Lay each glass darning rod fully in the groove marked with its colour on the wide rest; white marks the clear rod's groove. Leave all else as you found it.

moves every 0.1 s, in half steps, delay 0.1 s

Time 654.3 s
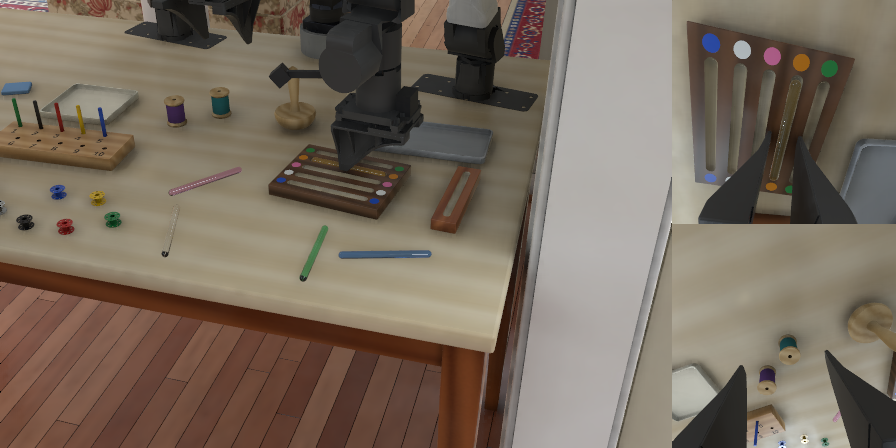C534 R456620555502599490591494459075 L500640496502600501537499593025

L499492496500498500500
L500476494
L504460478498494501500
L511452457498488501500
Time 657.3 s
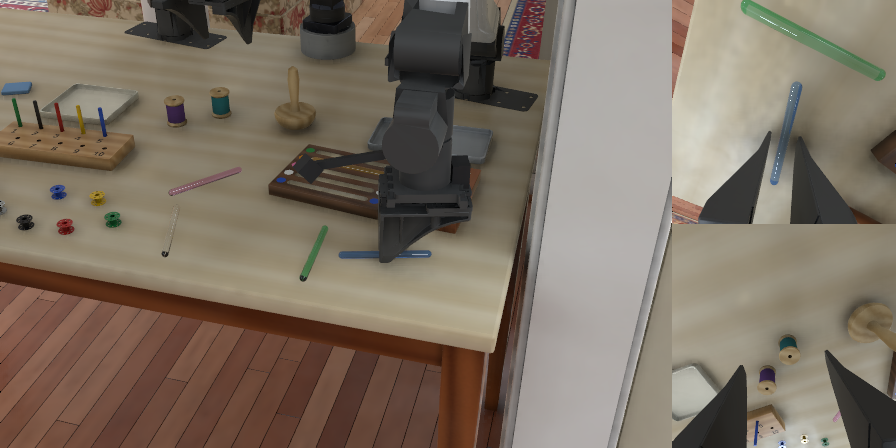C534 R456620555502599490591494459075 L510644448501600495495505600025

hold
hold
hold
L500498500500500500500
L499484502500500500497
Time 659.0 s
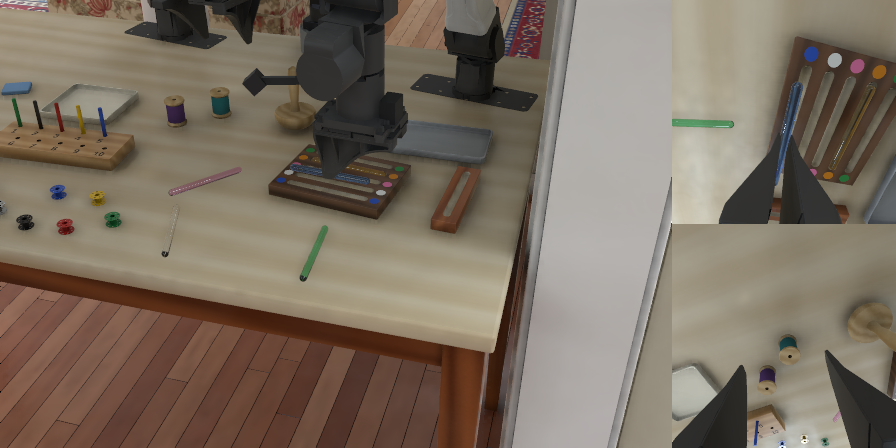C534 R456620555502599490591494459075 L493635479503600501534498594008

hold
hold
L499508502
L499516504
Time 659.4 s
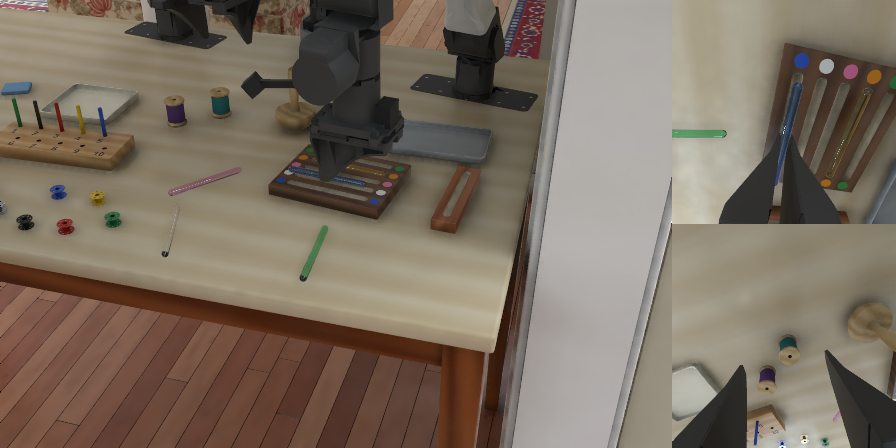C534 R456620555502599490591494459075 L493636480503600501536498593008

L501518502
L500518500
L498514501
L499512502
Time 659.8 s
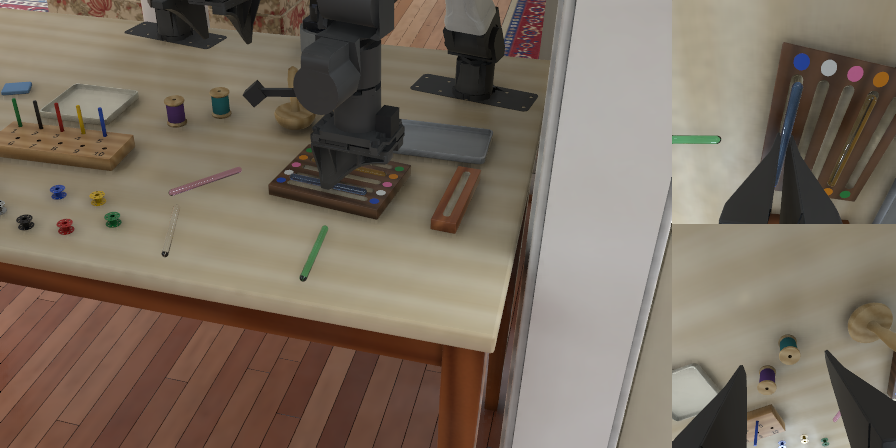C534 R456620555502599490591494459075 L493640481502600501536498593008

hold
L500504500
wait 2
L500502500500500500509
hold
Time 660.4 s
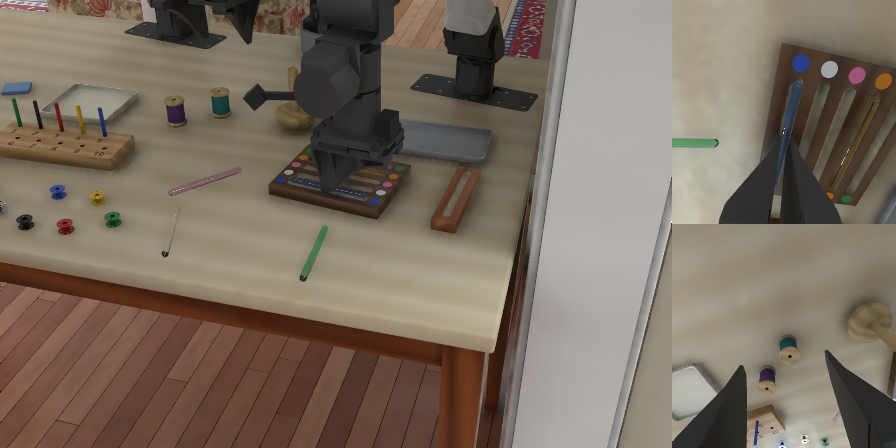C534 R456620555502599490591494459075 L493641481502600501536498593008

hold
hold
L495492497498502501500
L491474496499506502500
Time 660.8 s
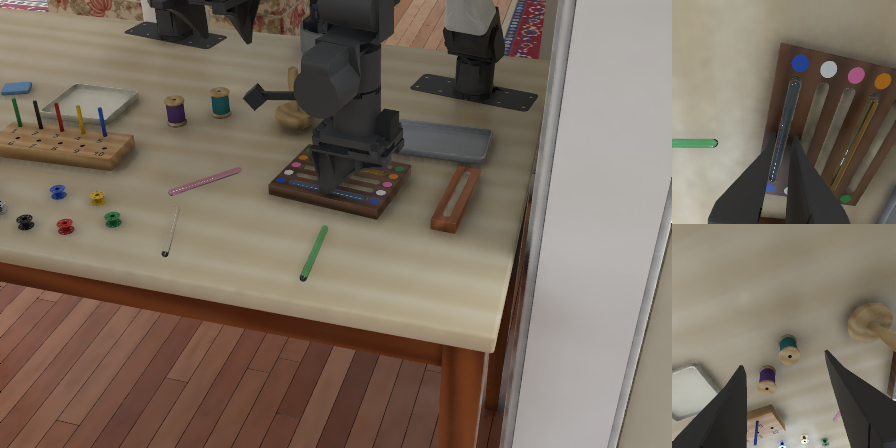C534 R456620555502599490591494459075 L493641481502600501536498593017

L473458493493518504500
L451452487487534506500
L428458481482548509500
L412472477477556508500
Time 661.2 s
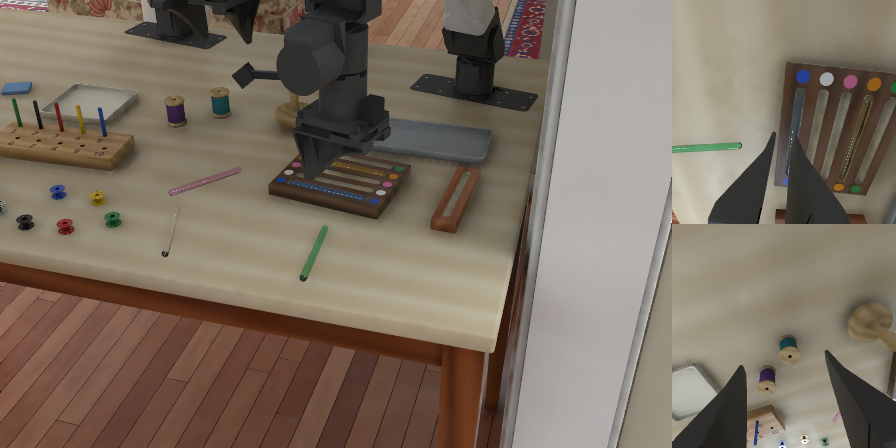C534 R456620555502599490591494459075 L487633479499600495550505587017

L406486475473560508500
L403496473470562504500
L403502473468560503500
L403506471467560501500
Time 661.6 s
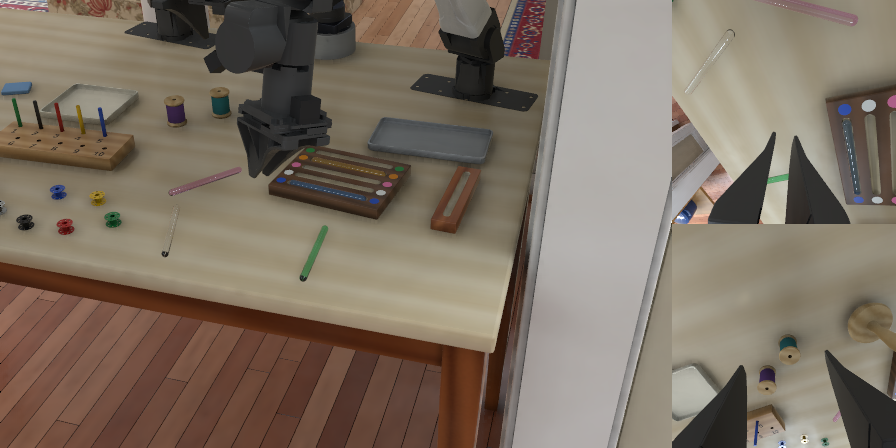C534 R456620555502599490591494459075 L470631475488597480578522558017

L407510472466556499500
L414516475468550497500
L429522478474540495500
L446524484481528497500
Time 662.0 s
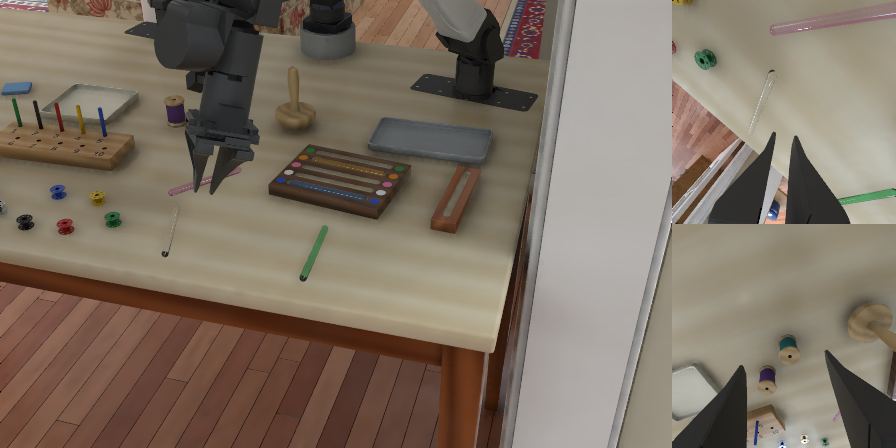C534 R456620555502599490591494459075 L453634470478591466593531522017

L466518489489518497500
L484510494
L493504496
L499502498
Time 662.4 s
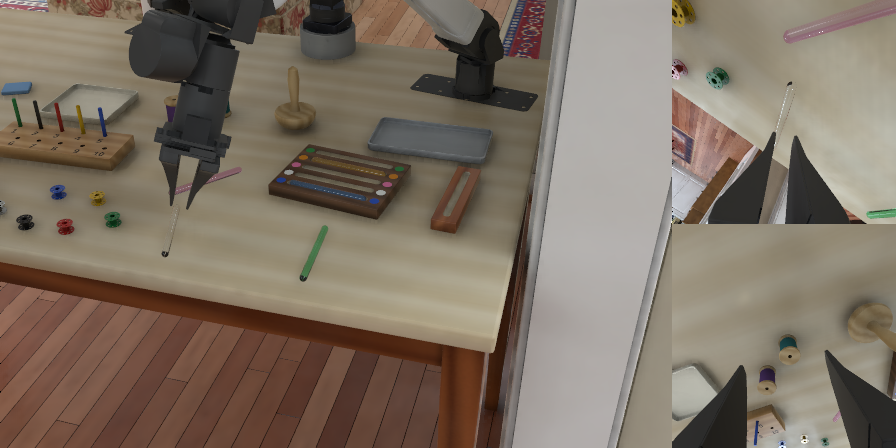C534 R456620555502599490591494459075 L447637468475589462595531510017

hold
L498510499
L493522491500502500500
L490528486
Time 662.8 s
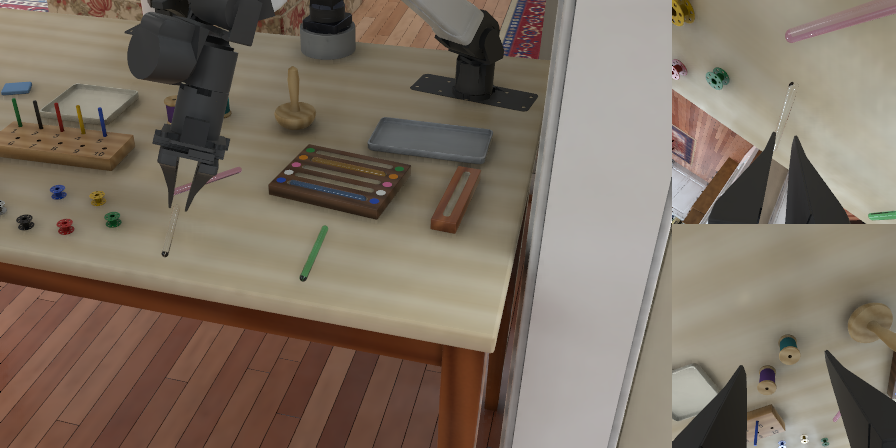C534 R456620555502599490591494459075 L447638467475589462595531510017

L488530487498504501500
L490528486
L493522490
L494514493
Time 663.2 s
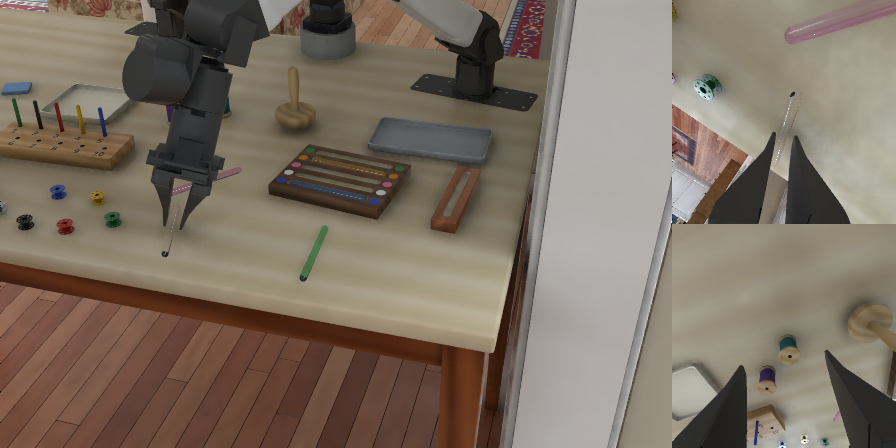C534 R456620555502599490591494459075 L445643465474589462595531508017

hold
hold
L496510493499500502491
hold
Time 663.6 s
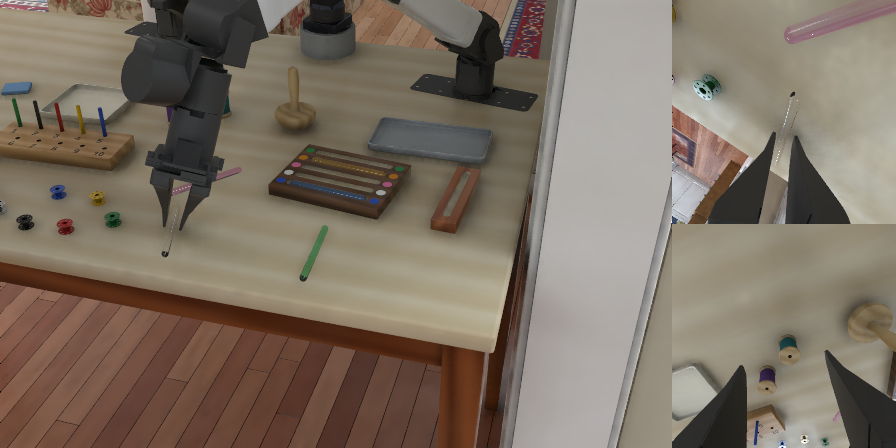C534 R456620555502599490591494459075 L445643465474589462595531507017

L495510495
hold
L497506497500498500500
L502496501500498500497
L511482509502496499506
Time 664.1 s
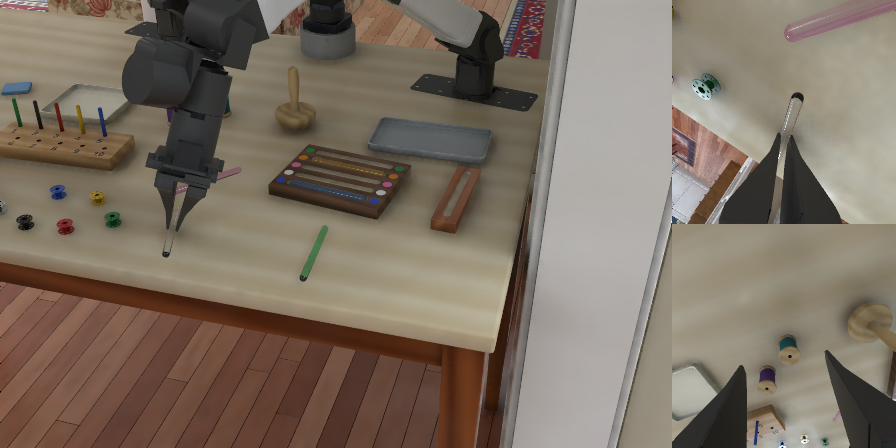C534 R456620555502599490591494459075 L445644465474589462595531508008

L527466523506488498500
L546452531508478498500
L568450541513466494500
L585456543518454491500
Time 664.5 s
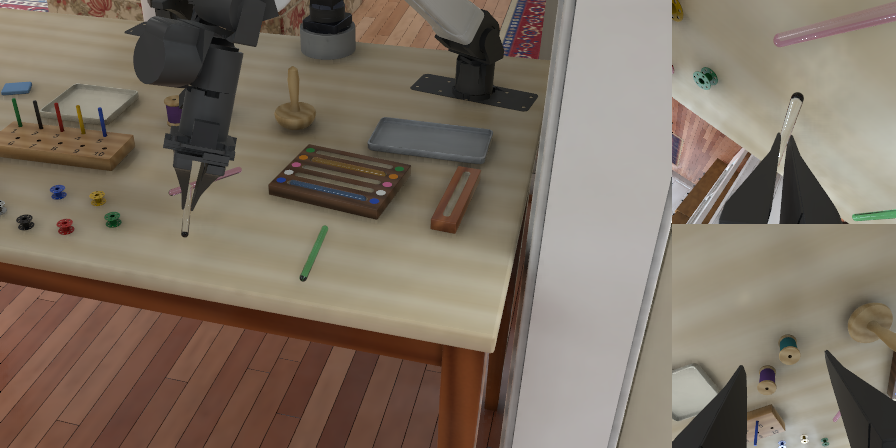C534 R456620555502599490591494459075 L451637470479591464594528518008

L597468541520444488500
L598476539517440487500
L598486537515440485500
L595494533510440485500
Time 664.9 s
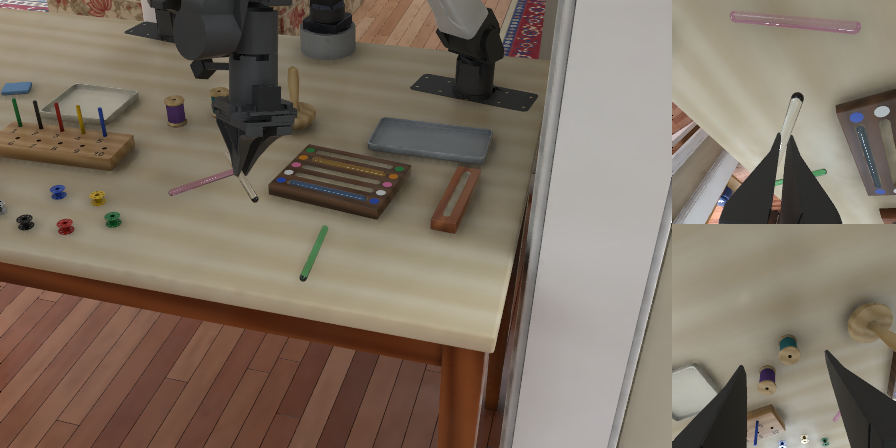C534 R456620555502599490591494459075 L468631478500596472583516553008

L592502530508440483500
L589506527503440482500
L580512525501444481500
L571518522499450484500
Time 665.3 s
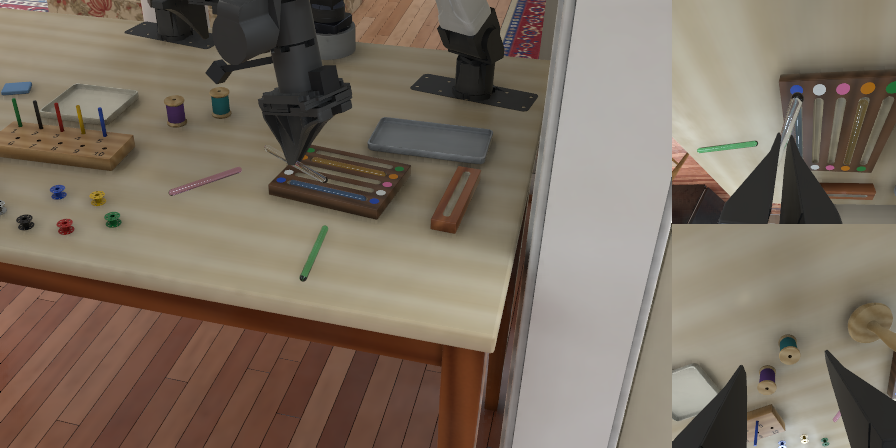C534 R456620555502599490591494459075 L484632483521596480558504582008

L552520516498464486500
L537520512497476490500
L523512506496486495500
hold
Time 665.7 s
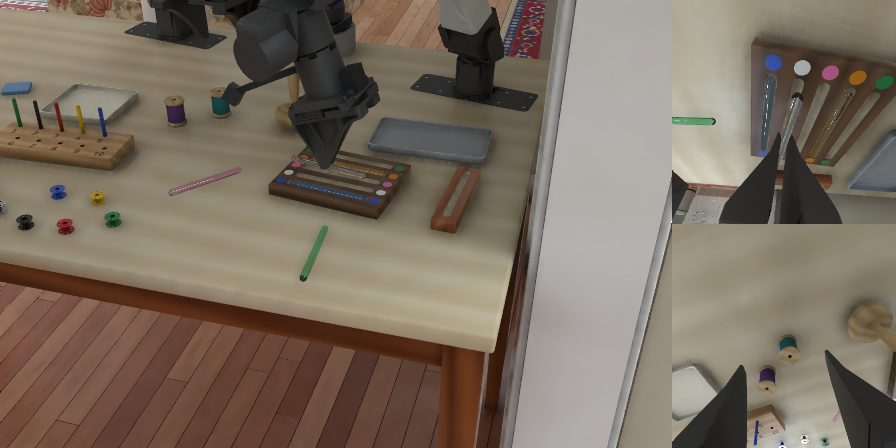C534 R456620555502599490591494459075 L493635486534593486538500592008

L502500499
hold
L501500498
L501508498
L504516499
L505520496500498500500
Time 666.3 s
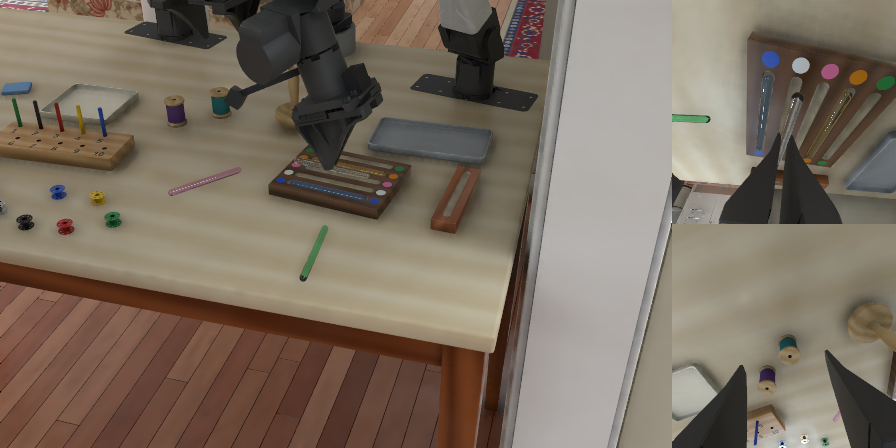C534 R456620555502599490591494459075 L494636486534593486537500593008

L503518497
L501516498
L500512500
L500508500
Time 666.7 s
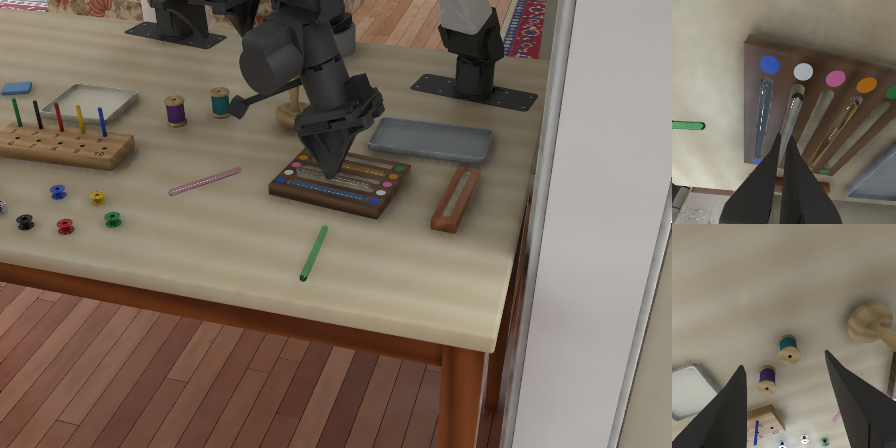C534 R456620555502599490591494459075 L495639486535593486537500593008

hold
hold
hold
L500502500500500500517
hold
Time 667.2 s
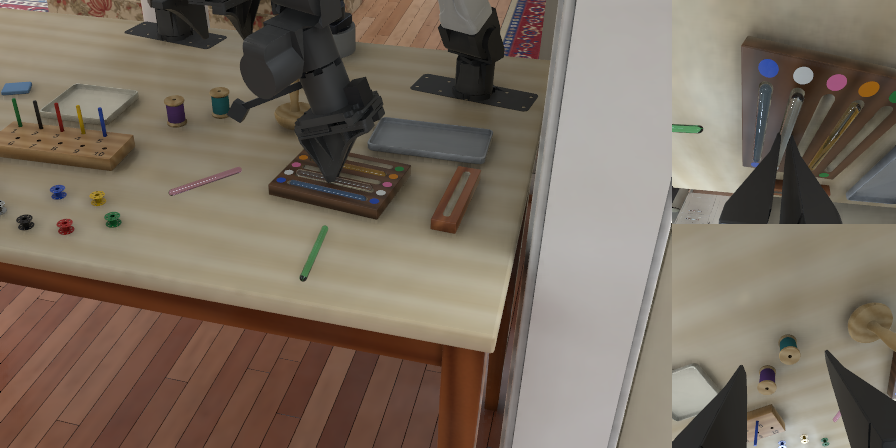C534 R456620555502599490591494459075 L495640486535593486537500593008

hold
hold
L498490494499502502500
L498474492501508502500
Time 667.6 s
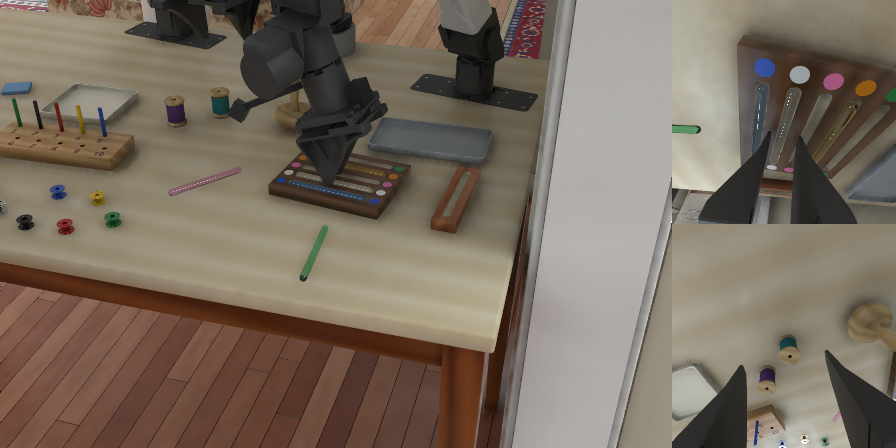C534 R456620555502599490591494459075 L495640486535593487537500593025

L495460483503520503500
L493456469507536502500
L492462458509552504500
L491476453509562504500
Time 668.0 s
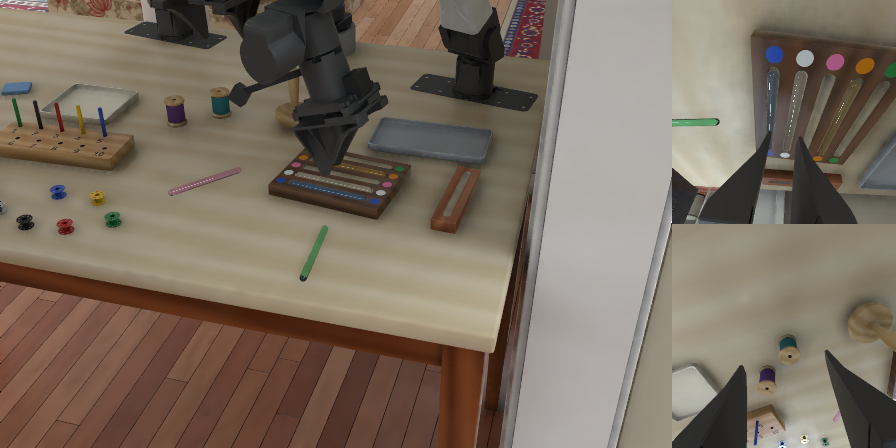C534 R456620555502599490591494459075 L494634483531594484548499588025

L492486448509566504500
L491492444507566502500
L490498443504568501500
L492502444502568499500
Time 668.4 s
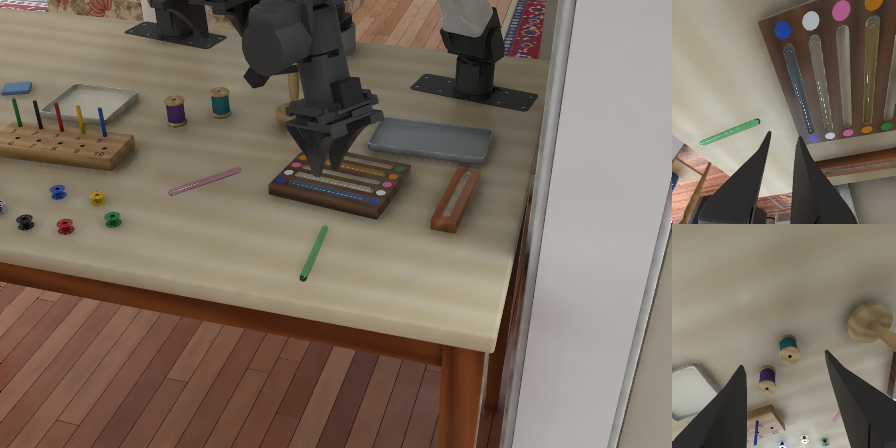C534 R456620555502599490591494459075 L492631474519596479580498560025

L494508443500568500500
L494512443498568499500
L493516446496566499500
L492518450495558497500
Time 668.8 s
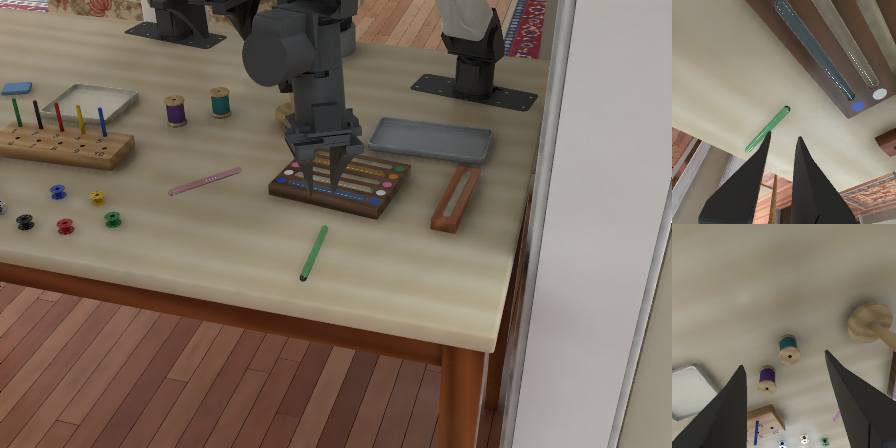C534 R456620555502599490591494459075 L491632463505596473598500519025

L492520458495548497500
L493520467496534499500
L495518476498522499500
hold
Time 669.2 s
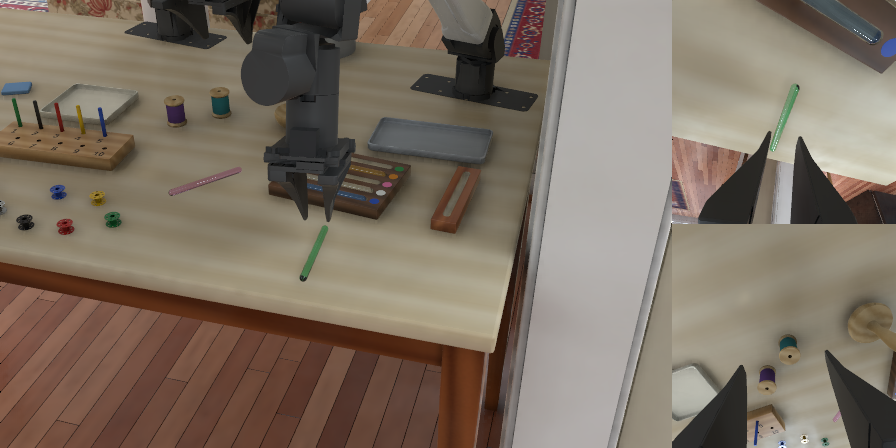C534 R456620555502599490591494459075 L490636455495595469599500487025

hold
hold
L499514496
L500528494
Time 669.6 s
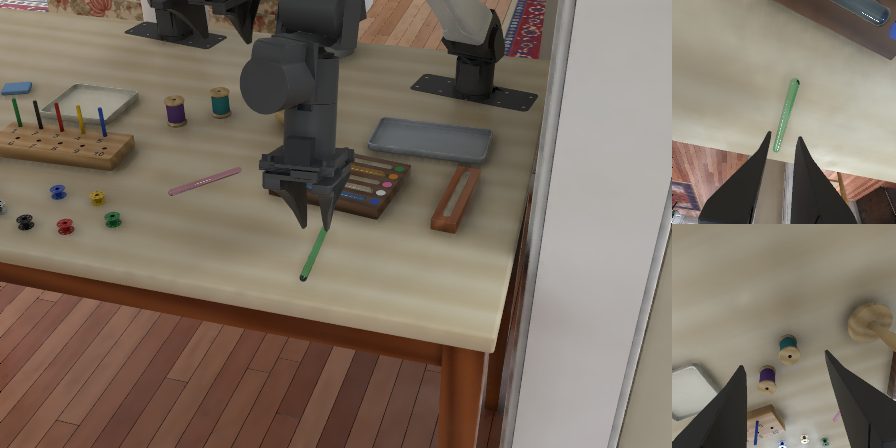C534 R456620555502599490591494459075 L490637454495595469598500482025

L500534492
L499532490
L497526490
L498520492
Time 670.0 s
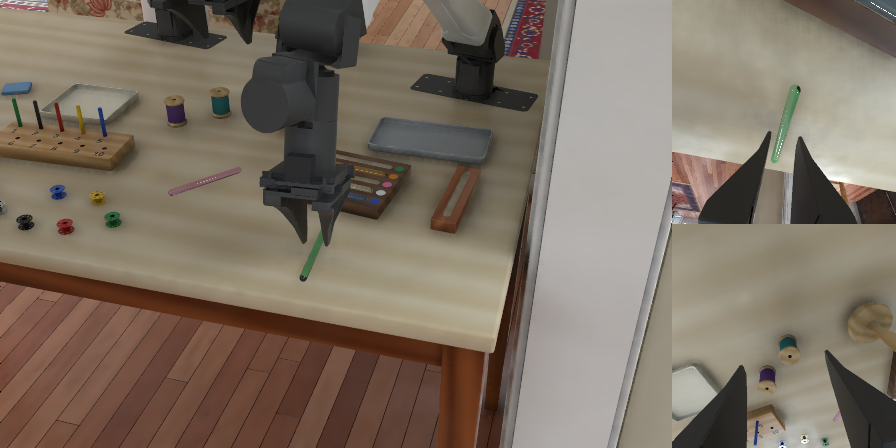C534 R456620555502599490591494459075 L490642452494595469598500483025

L499512496
hold
hold
L499502498498500501483
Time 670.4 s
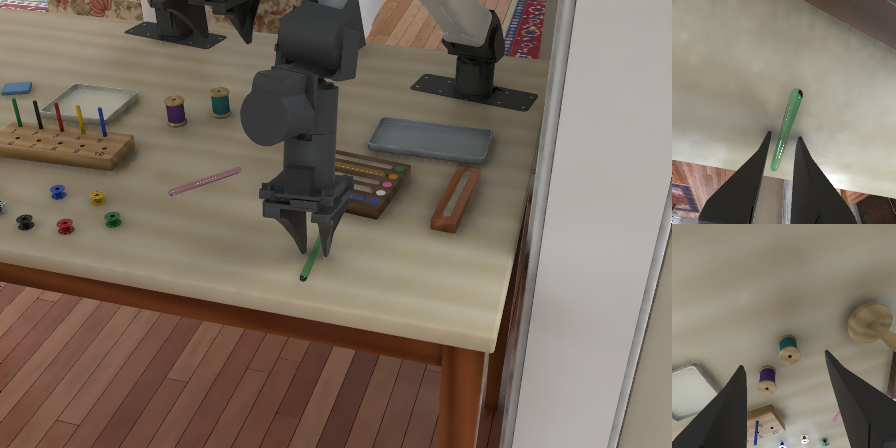C534 R456620555502599490591494459075 L490644452495595469598500483025

hold
L502504499500500500500
L502504499
L504494505500502500500
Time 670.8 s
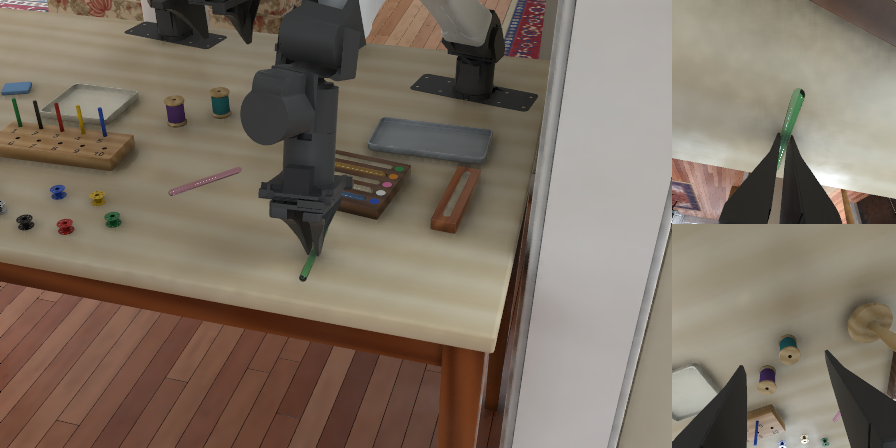C534 R456620555502599490591494459075 L489644452494595468598501483008

L506476515501506498497
L511458530503516495500
L516446548506532492500
L517448562508548492500
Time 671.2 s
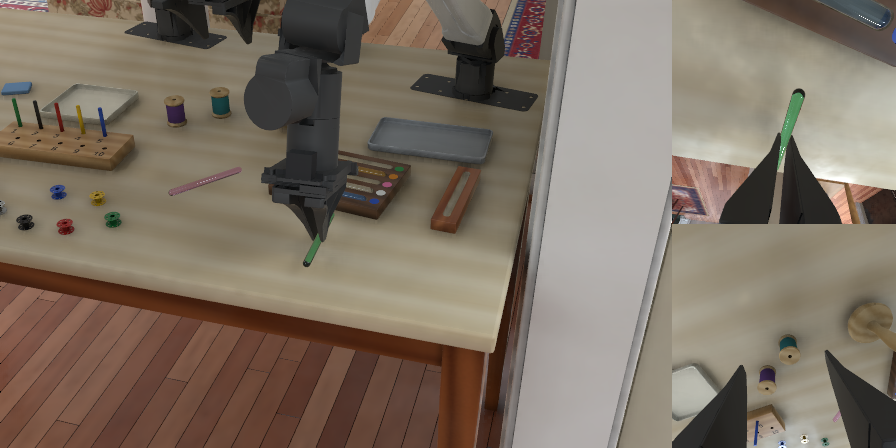C534 R456620555502599490591494459075 L491640455494595470597499477007

L517458568510558491500
L516472570510564491500
L516480570508568492500
L517488568508568492500
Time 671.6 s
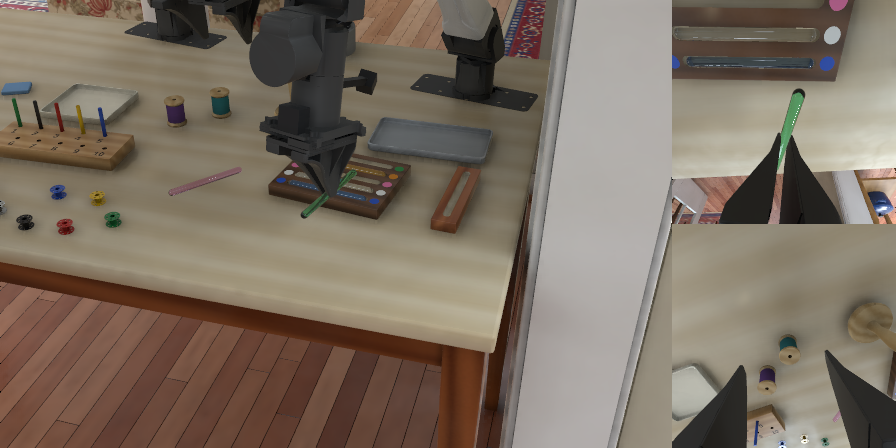C534 R456620555502599490591494459075 L495632467488597479581497442007

L518492564507568494500
L516496562505568496500
L516496564506568498500
L516500562504568501500
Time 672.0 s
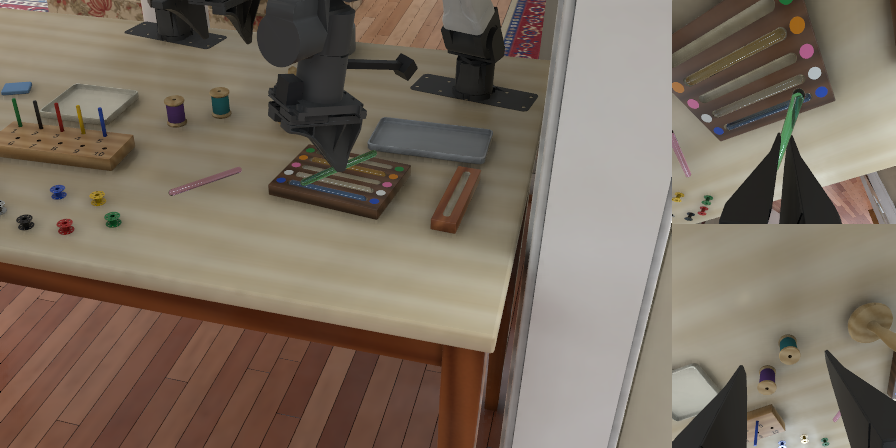C534 R456620555502599490591494459075 L498631480483598490548499413007

L517502562503568503500
L517506562504568505500
L517510560502568506500
L513514554500564508500
